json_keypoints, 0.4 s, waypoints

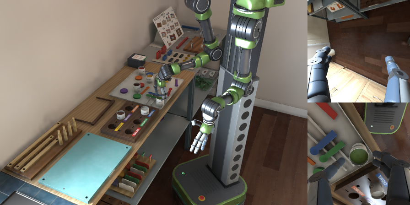R 278 -297 75, 0 0 -100, -14 99 0, 65, tips 0 -42 145, 12 41 146, -12 41 147. L 385 358 166, 50 24 -83, -69 -46 -55, 126, tips 0 75 145, 12 -74 147, -12 -74 147. Base. Camera 1135 1395 1305, -36 -75 -56, -90 43 0
{"right": {"points": [278.2, -297.0, 195.1, 283.8, -339.5, 75.1, 272.0, -254.9, 75.0], "thumb": [0.0, -42.0, 145.4], "index": [11.5, 40.6, 146.4], "middle": [-11.5, 40.7, 146.5]}, "left": {"points": [324.4, 329.4, 265.5, 334.4, 324.1, 125.4, 435.5, 391.7, 206.2], "thumb": [0.0, 75.2, 145.4], "index": [11.5, -74.1, 146.5], "middle": [-11.5, -74.1, 146.5]}, "base": [0.0, 0.0, 0.000]}

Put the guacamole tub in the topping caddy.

{"right": {"points": [277.9, -296.5, 174.8, 282.7, -331.6, 54.9, 272.9, -262.0, 54.7], "thumb": [0.0, -33.6, 145.4], "index": [11.5, 32.4, 146.4], "middle": [-11.5, 32.6, 146.6]}, "left": {"points": [324.6, 329.3, 265.4, 334.5, 324.1, 125.3, 435.7, 391.7, 206.2]}, "base": [0.0, -0.1, 0.001]}
